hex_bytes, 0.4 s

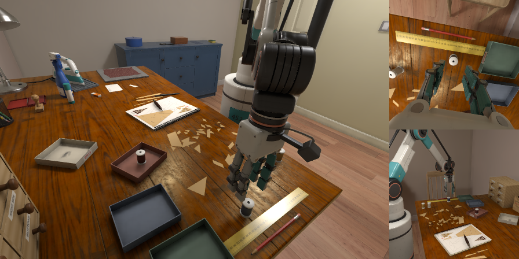R 136 323 296, -1 100 0, -86 0 -50, 52. Camera 425, 2 53 85, 100 -5 0

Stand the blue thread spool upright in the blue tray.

8907B989D800800800909
